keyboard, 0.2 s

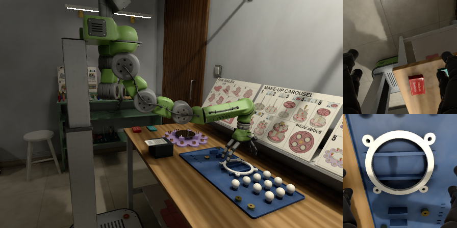R 358 459 979, 0 100 0, -90 0 -44, 126, tips 19 -88 137, 18 88 138, -18 88 138, -18 -88 138. L -337 388 1697, 0 100 0, 99 0 11, 126, tips 18 74 147, 18 -74 147, -18 -74 147, -18 74 147. Base. Camera 539, 1 25 97, 100 -4 0

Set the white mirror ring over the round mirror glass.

R> f17
